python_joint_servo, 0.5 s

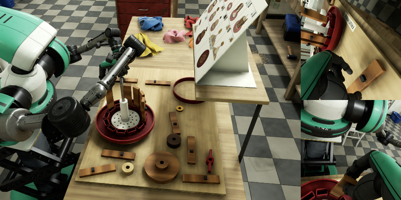R joints 120 11 -82 74 143 -106 -67, 396 38 197, -12 -18 -98, -85 53 1, 7, tips 15 34 124, 23 57 125, 7 56 125, -10 43 55, -22 42 51. L joints 0 56 36 128 100 -90 -71, 404 310 49, 40 0 -92, 0 100 0, 25, tips 15 -19 124, 15 -75 125, 6 -43 74, -10 -40 66, -21 -39 59. Torso joints 153. Base. Camera 652 -749 826, -8 75 -66, 99 10 -1
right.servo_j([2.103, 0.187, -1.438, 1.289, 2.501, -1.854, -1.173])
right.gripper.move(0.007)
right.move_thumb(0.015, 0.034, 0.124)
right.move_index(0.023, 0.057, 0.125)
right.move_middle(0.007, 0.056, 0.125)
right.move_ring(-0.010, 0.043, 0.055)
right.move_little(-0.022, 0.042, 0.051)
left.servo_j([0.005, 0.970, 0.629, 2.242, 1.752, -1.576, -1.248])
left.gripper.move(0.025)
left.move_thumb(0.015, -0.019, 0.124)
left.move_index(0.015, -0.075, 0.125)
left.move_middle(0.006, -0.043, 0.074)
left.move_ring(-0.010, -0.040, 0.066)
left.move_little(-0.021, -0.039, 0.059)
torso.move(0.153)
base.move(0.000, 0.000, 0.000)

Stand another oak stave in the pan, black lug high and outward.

right.servo_j([2.087, 0.183, -1.436, 1.299, 2.490, -1.854, -1.198])
right.gripper.move(0.000)
right.move_thumb(0.016, 0.050, 0.119)
right.move_index(0.022, 0.049, 0.122)
right.move_middle(0.006, 0.046, 0.121)
right.move_ring(-0.011, 0.044, 0.055)
left.servo_j([-0.001, 0.963, 0.627, 2.242, 1.749, -1.577, -1.263])
left.move_ring(-0.010, -0.040, 0.065)
left.move_little(-0.022, -0.039, 0.059)
